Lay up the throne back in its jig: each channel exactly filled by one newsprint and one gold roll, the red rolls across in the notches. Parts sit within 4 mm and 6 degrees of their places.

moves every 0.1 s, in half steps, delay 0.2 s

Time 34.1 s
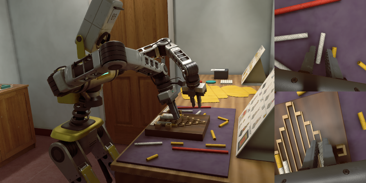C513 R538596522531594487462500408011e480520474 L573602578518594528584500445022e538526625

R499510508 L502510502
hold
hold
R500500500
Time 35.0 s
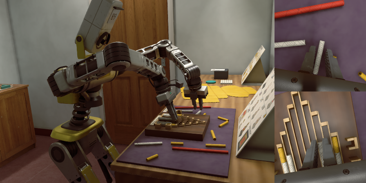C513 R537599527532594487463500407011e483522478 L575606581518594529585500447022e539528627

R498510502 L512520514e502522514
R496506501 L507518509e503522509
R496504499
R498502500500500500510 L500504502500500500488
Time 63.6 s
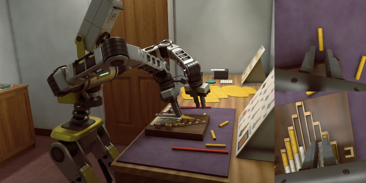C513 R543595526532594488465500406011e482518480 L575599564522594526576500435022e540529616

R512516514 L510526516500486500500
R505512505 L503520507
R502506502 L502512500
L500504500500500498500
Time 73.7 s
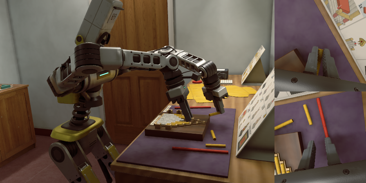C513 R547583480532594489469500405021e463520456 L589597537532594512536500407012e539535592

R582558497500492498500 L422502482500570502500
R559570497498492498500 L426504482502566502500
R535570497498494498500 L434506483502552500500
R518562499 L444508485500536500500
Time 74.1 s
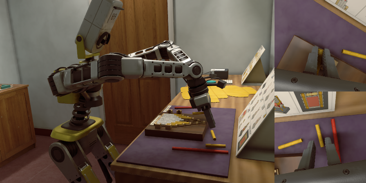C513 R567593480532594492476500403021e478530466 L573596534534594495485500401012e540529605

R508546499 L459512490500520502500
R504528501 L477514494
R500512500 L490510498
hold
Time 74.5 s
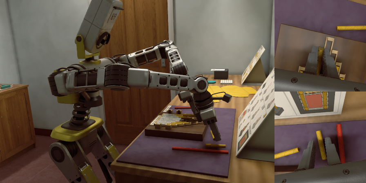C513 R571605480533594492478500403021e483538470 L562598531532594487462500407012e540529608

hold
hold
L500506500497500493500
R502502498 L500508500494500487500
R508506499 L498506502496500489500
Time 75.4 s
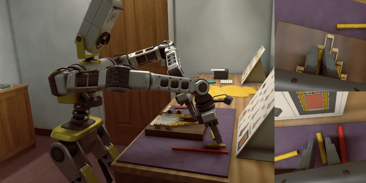C513 R572606480533594492478500403021e484540471 L561600531538591485462500407012e540529608

R510516500 L500508500503500507500
R504510499 L500504500501500504500
R502504500500500500488 L500502500500500502510
hold
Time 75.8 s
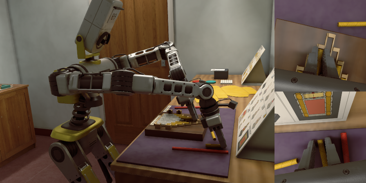C513 R576610479533594492478500403021e487545476 L561602531533594487462500407012e541530607

hold
L500500500
hold
R500492498 L500492500
R500484500 L501484504
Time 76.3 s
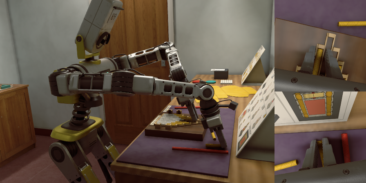C513 R576611479533594492478500403011e487545476 L561602531532594487462500407022e541531608

R498472502 L507482519
R497464508 L514484541500498500500e496484538
R493456519500502500500e494464497 L524486569500494500500
R486456534500506500500 L532490592500492500500
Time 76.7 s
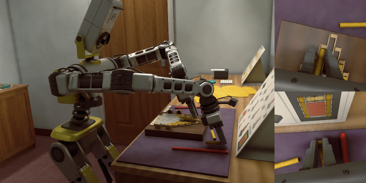C513 R576607479533594492478500403011e487543476 L562599534532594487462500407022e541529610

R479460553500508500500 L537494611500488500500
R473470571500508500500 L540498620502486500500
R467480584500510500500 L542498620502486500500
R466490590500510502500 L540500620500486500500
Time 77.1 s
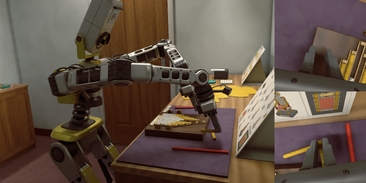C513 R572598488533594491474500404011e486535475 L569597554533594489469500405022e539528626

R465498592500510502500 L540504622500486500500e464518589
R466502590500510500500 L542508622502486500500e461518579
R469504578500508500500 L541512614502488500500e461522571
R475506567502506500500 L536518605500488500500e462524561
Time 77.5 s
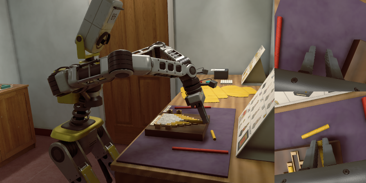C513 R565596507532594488467500406011e486528479 L577598580533594492479500402022e532532647

R479508553502504500500 L527524583500492500500
R483508542 L521528562500496500500
R490510527 L512528536
R496510514 L505524517
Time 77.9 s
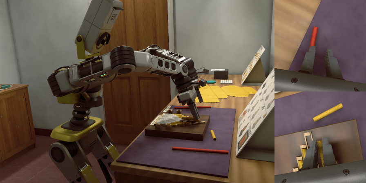C513 R559597521532594487463500407011e487525484 L584602600534594495486499401022e524536660

L502512502
R500502500 L500504500
hold
hold
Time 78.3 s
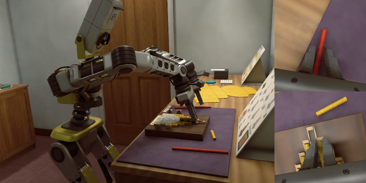C513 R559599523532594487463500407011e488526486 L585606604534594495486500401022e523539662

R500504500497502493500
R500508500494502487500
R495506503496500489500
R493504503
R496504499501500504500
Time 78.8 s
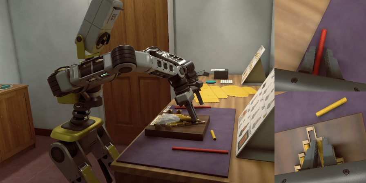C513 R559600523536592485462500408011e488525486 L585606604534594495486500401022e523539662

R498508500503500509500
R500510502504498511500
R500510502503498509500
R500506502501500504500
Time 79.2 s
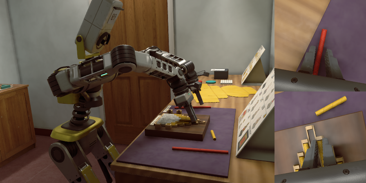C513 R558601523535592486462500407012e488525486 L585606604534594495486500401022e523539662

R498502500500500500510
R498500500500500500500
hold
hold
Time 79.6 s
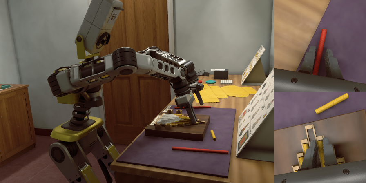C513 R558602524532594487463500407022e489527486 L585606604534594495486500401022e523539662

R500498500
R500492500
R502484500500500500496
R502472498500494500500
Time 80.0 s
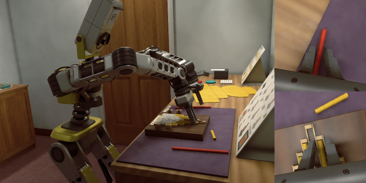C513 R558602524532594487463500407022e489527486 L585606604534594495486500401022e523539662

R505464497500486500500
R509466491498470500500
R514474488498456502500
R519484483496444501500
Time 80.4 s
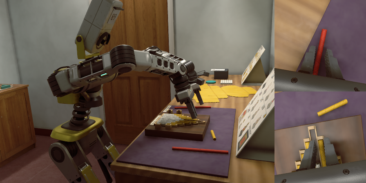C513 R558596523533594489470500405018e487525485 L585606604534594495486500401022e523539662

R525492480496436501500e494516475
R528496478496432499500
R528498478494432497500
R528500478494432497500
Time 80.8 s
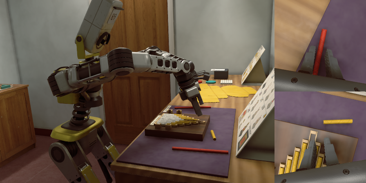C513 R563593519534594501511497401018e486527480 L585606604534594495486500401022e523539662

R530502476496432497500
R528504476496430497500
R526506478494430497500
R523514483495430495500
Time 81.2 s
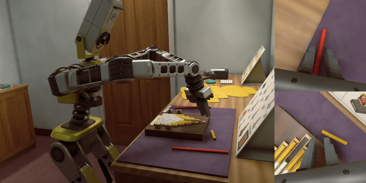C513 R569593514532594515557493418018e486534476 L585606604534594495486500401022e523539662

R518526487497432495500
R511530492499436496500
R507530495499442496500
R505532497499454496500
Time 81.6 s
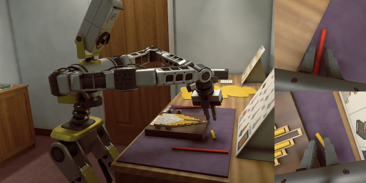C513 R573597511524593526589490456018e489542480 L585606604534594495486500401022e523539662

R505534497499466496500
R502528498498480498500
R500522500
hold
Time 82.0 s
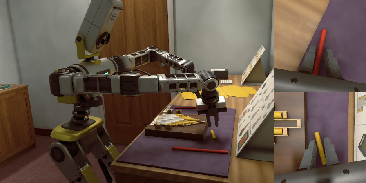C513 R574603510517593532598487485018e493549488 L585606604534594495486500401022e523539662

R500504498
hold
hold
R501504508
R502510514
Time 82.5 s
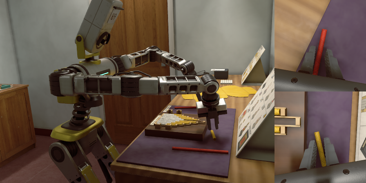C513 R574605510517593532598487486018e493550490 L585606604534594495486500401022e523539662

R501518520500498500500
R503520519
R502520514
R503516509
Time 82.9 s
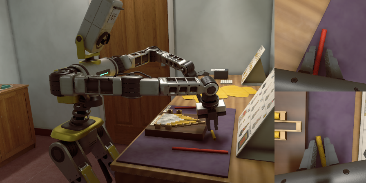C513 R574608513516593532598487487018e493551491 L585606604534594495486500401022e523539662

R501510504
R500504502500500500492
hold
hold
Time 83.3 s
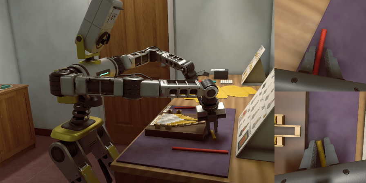C513 R575611515516593532598487487018e494553494 L585606604534594495486500401022e523539662

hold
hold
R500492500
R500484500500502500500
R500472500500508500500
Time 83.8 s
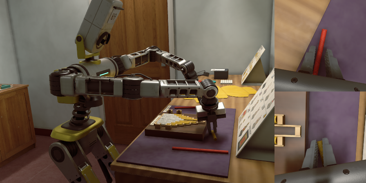C513 R575611515517593532598487487011e494553494 L585606604534594495486500401022e523539662

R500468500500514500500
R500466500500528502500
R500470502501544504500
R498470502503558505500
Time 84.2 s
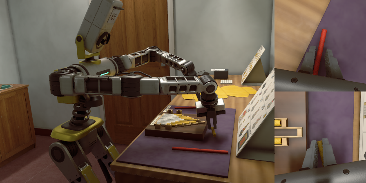C513 R575606515518593531597487482011e493550490 L585606604534594495486500401022e523539662

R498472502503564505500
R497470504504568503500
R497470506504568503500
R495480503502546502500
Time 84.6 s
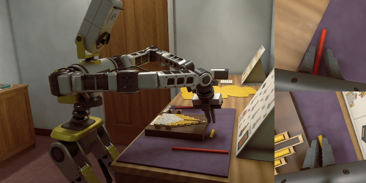C513 R574600515526594524584490446009e491544483 L585606604534594495486500401022e523539662

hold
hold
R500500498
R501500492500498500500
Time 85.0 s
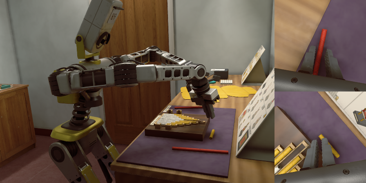C513 R574595516532594515562492422009e489539481 L585606604534594495486500401022e523539662

R502502484500494500500
R505510483500482500500
R504516486502468500500
R501524492502456500500
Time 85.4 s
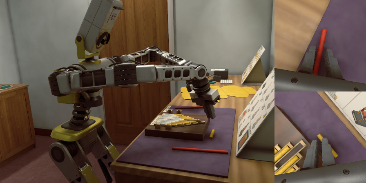C513 R574595514531594516563492423009e489539481 L585606604534594495486500401022e523539662

R501530494500450500512
R500528498500454502500
R500524500500462502500
R500522500500478500500
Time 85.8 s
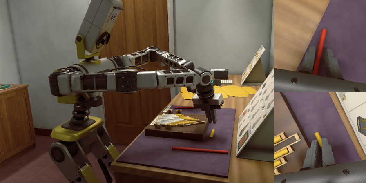C513 R575600512525594525583493444017e491545483 L585606604534594495486500401022e523539662

R500520500500490500500
R500512500
hold
hold
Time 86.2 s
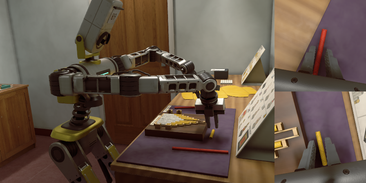C513 R575605512519594529592493461021e492549488 L585606604534594495486500401022e523539662

R500500498
R502502500
R503504507
R504510515
R505516519
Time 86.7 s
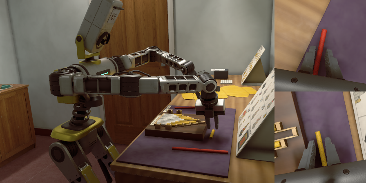C513 R575606512519594529592493461021e493550488 L585606604534594495486500401022e523539662

R507522519
R506520513
R503516509
R501510504
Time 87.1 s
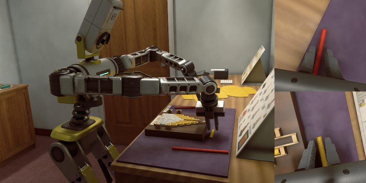C513 R576609515519594529592494461021e494551492 L585606604534594495486500401022e523539662

R500504502500502500489
R500500500
R500500498
hold
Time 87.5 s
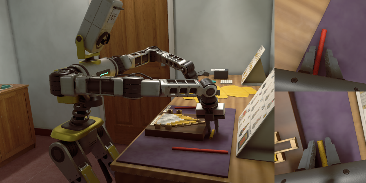C513 R576611517519594529592494460013e494553494 L585606604534594495486500401022e523539662

hold
R500492500
R500482500
R500468500500506500500
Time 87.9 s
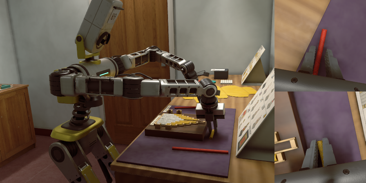C513 R576611516519594529591494460012e494553494 L585606604534594495486500401022e523539662

R500458502500514500500
R500454500500528500500
R498456500502544502500
R496454501502558502500
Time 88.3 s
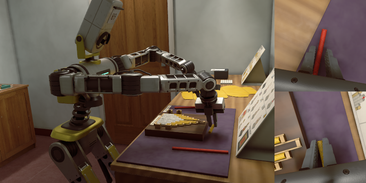C513 R576604517521594527588493454012e493549491 L585606604534594495486500401022e523539662

R495450505502564502500
R493448507502568502500
R489452508504568503500
R483460516504566501500
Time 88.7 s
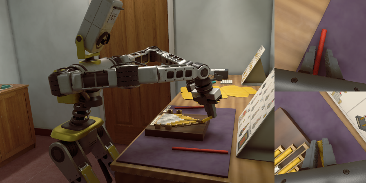C513 R575594517530594517562495421012e491541485 L585606604534594495486500401022e523539662

R477470519504566501500
R470492524504566501500e496456514
R470512524504566501500e501468520
R477530519504564501500
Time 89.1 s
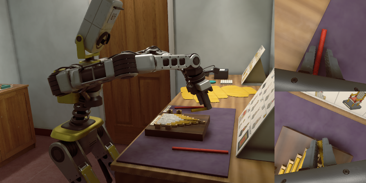C513 R571586520534594504518497402012e489531484 L585606604534594495486500401022e523539662

R484538512502558500500
R491542507502548500500
R495542505502534500500
R498536502502518500500
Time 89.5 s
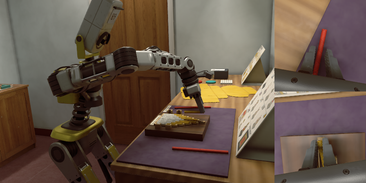C513 R567592524533594490474499403012e490527489 L585606604534594495486500401022e523539662

R498524500
R500512502500502500500
R500504502
hold
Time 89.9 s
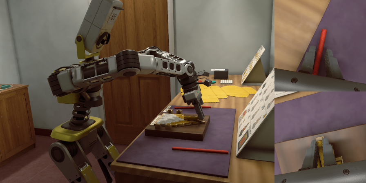C513 R566599524532594487463500407012e491530491 L585606604534594495486500401022e523539662

hold
R500502500497500493500
R500506500496498489500
R496506499497498491500 L500504500
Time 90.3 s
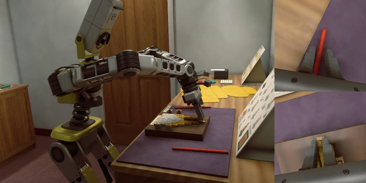C513 R566599524532594487462500407012e491530492 L585606604534594495486500401022e523539662

R496504501 L500510498
R498504502502502502500 L502518498
R498508502503500507500 L502520498
R498510502503500509500 L500520498
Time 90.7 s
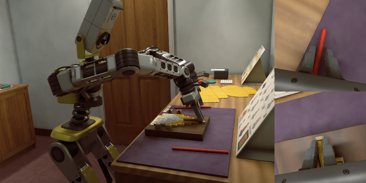C513 R566600525537592486463500407012e491529490 L585607603534594495486500401022e523539662

R498510500503500507500 L500516498
R500506502501500504500 L500510500
R500502502500500502509 L500504500500500500488
hold
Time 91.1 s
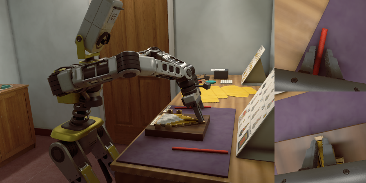C513 R566602524532594487463500407012e491531491 L585611603534594495486500401022e524540661

hold
R500500498
R500498498
R500492500 L500492500
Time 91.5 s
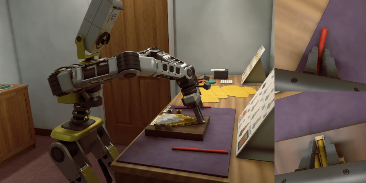C513 R566602525532594487463500407021e492531492 L585611603534594495486500401012e524540661

R500486498 L498482500
R500484490 L495466495500502500500
R499484480 L486452484500506500500
R497488467 L467446462500520500500
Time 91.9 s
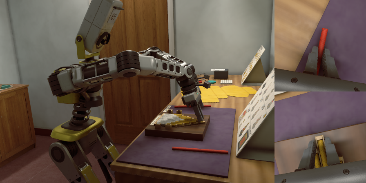C513 R566600524532594487463500407021e491530491 L585609603534594495486500401012e524540661

R497492455500498500500 L449448441500538500500
R497494441 L433458423500556500500e501482496
R497494431500496500500 L427468412500568500500e508480485
R496496422500496500500 L421480409500574500500e514482478
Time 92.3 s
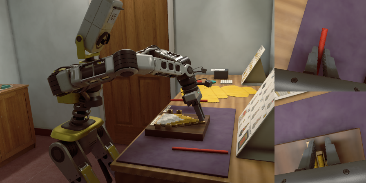C513 R565598517532594487463500407021e489529486 L577598594532594488467500406012e523537662

R497498418500496500500 L420488406500576502500
R497500417500496500500 L420494406500574502500
R497502417500494500500 L419498408500574500500
R495504416 L421500409500574500500e533484442
